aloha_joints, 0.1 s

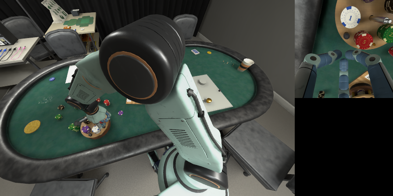R joints -41 24 105 -9 44 66, 344 317 913, 0 0 -100, 95 -32 0, 8, tips 0 -13 146, 10 6 146, -10 6 146. Torso joints 241. Base. Camera 38 179 1477, 51 -25 -83, -44 -90 0
[-0.722, 0.415, 1.831, -0.151, 0.776, 1.150, 0.06, 0.000, -0.013, 0.146, 0.010, 0.006, 0.146, -0.010, 0.006, 0.146, 0.241, 0.000, 0.000, 0.000]

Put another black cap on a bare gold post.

[-0.636, 0.335, 1.937, -0.146, 0.748, 0.977, 0.19, 0.000, -0.021, 0.147, 0.019, 0.011, 0.146, -0.019, 0.011, 0.147, 0.241, 0.000, 0.000, 0.000]
